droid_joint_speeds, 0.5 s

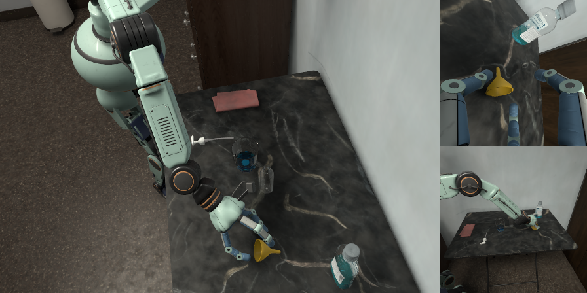R joints 30 72 60 110 29 -68, 727 -315 787, 82 3 -57, 31 -86 41, 81, tips 0 -49 146, 42 24 147, -42 24 147. Torso joints 281. Camera 938 -611 1692, -42 43 -80, 80 59 -10

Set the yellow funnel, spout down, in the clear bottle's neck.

[0.00, 0.15, -0.29, -0.35, 0.00, 0.33, 0.43, 0.000, 0.000, 0.000, 0.000, 0.000, 0.000, 0.000, 0.000, 0.000, 0.000]
